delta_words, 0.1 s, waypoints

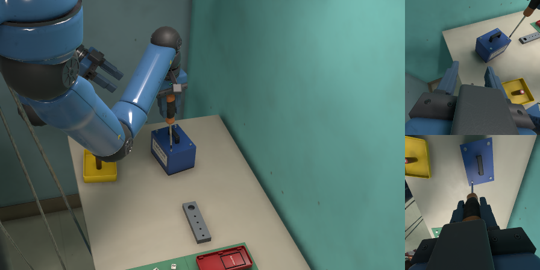R -23 827 1123, 8 100 3, 87 -8 49, 30. L -204 865 1308, 82 56 -10, -19 10 -98, 55. Base. Camera 1076, 5 63 78, 100 -9 0

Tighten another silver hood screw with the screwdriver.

R down 2 away 1 tipnear 3 ccw 42 tipright 1 close 30 L right 0 tipaway 0 B500500500
